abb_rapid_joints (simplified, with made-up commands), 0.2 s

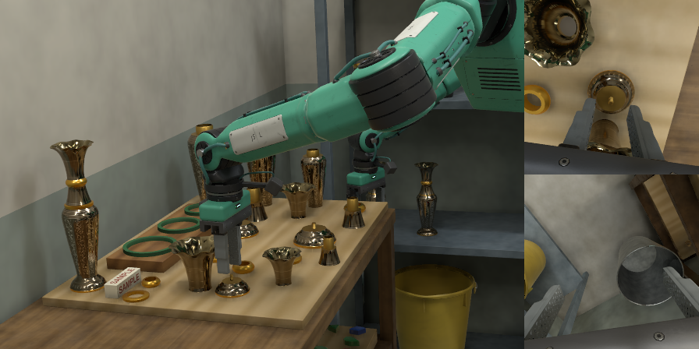R joints 64 26 -105 82 -112 62 -116, 560 -127 746, 0 0 -100, 0 100 0, 110. L joints -62 68 41 107 73 -72 21, 315 629 894, 1 0 -100, -31 95 -1, 36. Torso joints 739. Base. Camera -692 1599 1394, 67 -71 -24, -74 -67 -6
T_ROB_R: MoveAbsJ [64.2,26.5,-104.5,81.8,-111.8,62.0,-116.4], v10, fine, tool0;
T_ROB_R: g_MoveTo 110.0;
T_ROB_L: MoveAbsJ [-61.7,68.5,41.2,107.5,73.0,-71.6,20.8], v10, fine, tool0;
T_ROB_L: g_MoveTo 35.6;
Set_torso [738.7];
Set_base [0.0,0.0,0.0];

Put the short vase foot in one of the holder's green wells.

T_ROB_R: MoveAbsJ [64.2,26.5,-104.5,81.9,-111.8,62.1,-116.3], v10, fine, tool0;
T_ROB_L: MoveAbsJ [-57.2,67.3,36.7,106.6,71.2,-71.7,20.5], v100, fine, tool0;
Set_base [0.0,-0.2,0.0];
